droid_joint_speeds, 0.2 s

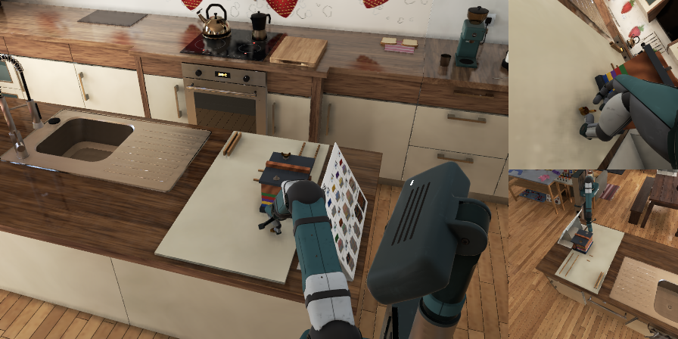R joints 70 60 80 1 -12, 302 -649 30, -10 -10 -99, 50 -87 4, 14, tips 17 26 107, 18 68 108, 6 43 74. Torso joints 768. Base. Camera 87 600 1227, 18 -79 -59, -98 -21 -2

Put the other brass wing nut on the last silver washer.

[0.01, 0.11, -0.04, -0.07, 0.00, 0.85, 0.000, 0.000, 0.000, 0.000, 0.000, 0.000, 0.000, 0.000, 0.000, 0.000, 0.000, 0.000, 0.00]
